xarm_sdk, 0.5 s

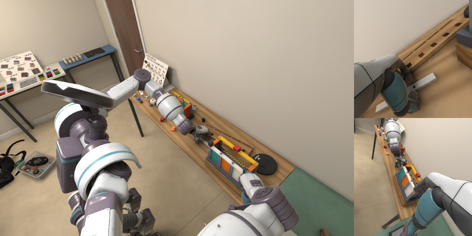R 430 -568 344, 0 0 -100, 71 70 0, 119, tips 21 -14 152, 30 130 154, 6 130 154. L 695 -51 8, 4 1 -100, -100 -1 -4, 15, tips 25 -33 133, 26 -83 135, 9 -54 93. Camera 105 -689 1065, 39 62 -68, 78 -61 -11
right.set_servo_cartesian([430.5, -568.0, 343.6, 180.0, 0.2, 134.8])
right.set_gripper_position(850)
right.move_thumb(21.4, -13.7, 151.9)
right.move_index(29.9, 129.7, 153.6)
right.move_middle(5.8, 130.3, 154.5)
left.set_servo_cartesian([694.7, -51.2, 8.2, -177.9, 0.6, -89.4])
left.set_gripper_position(106)
left.move_thumb(24.5, -33.2, 133.1)
left.move_index(25.7, -82.7, 135.0)
left.move_middle(8.8, -54.2, 93.2)

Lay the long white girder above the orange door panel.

right.set_servo_cartesian([430.3, -568.1, 343.8, 180.0, 0.2, 134.8])
right.move_thumb(21.2, -13.5, 151.9)
right.move_index(30.0, 129.5, 153.6)
right.move_middle(5.7, 130.2, 154.5)
left.set_servo_cartesian([694.8, -51.1, -0.8, -177.9, 0.5, -89.5])
left.set_gripper_position(99)
left.move_thumb(24.5, -34.7, 133.1)
left.move_index(25.8, -81.2, 135.3)
left.move_middle(8.8, -54.9, 92.7)
